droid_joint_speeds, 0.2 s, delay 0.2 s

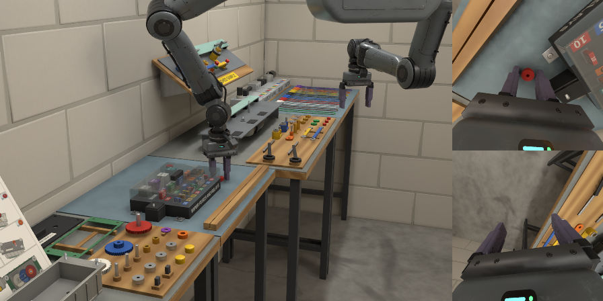R joints 13 0 -4 88 3 -101 2, 504 -218 175, 0 0 -100, 0 100 0, 94. L joints 42 60 -106 96 -32 -26 122, 255 353 15, -1 -1 -100, -12 99 -1, 35. Torso joints 680. Base. Camera -1393 677 610, 94 -20 -29, -21 -98 0

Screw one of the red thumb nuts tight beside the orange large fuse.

[0.00, 0.00, 0.00, 0.00, 0.00, 0.00, 0.00, 0.00, 0.02, 0.05, 0.02, 0.08, -0.04, -0.02, 0.02, 0.99, 0.001, 0.000, 0.000, 0.00]
